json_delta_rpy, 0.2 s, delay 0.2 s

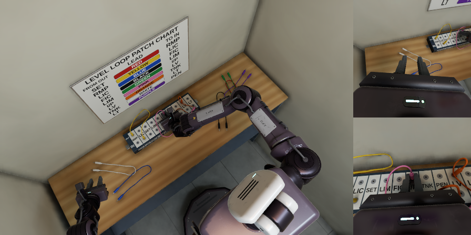R 651 -47 60, 79 0 -61, 0 -100 0, 10. L 498 385 236, 67 -24 -70, -34 -94 0, 29. Base. Camera 140 148 1319, 34 -17 -93, -57 -82 -5

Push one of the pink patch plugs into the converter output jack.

{"right": {"position": {"x": 2.0, "y": -0.2, "z": 3.0}, "rotation": {"roll": -0.1, "pitch": -0.4, "yaw": -0.1}, "grip": 0.19}}
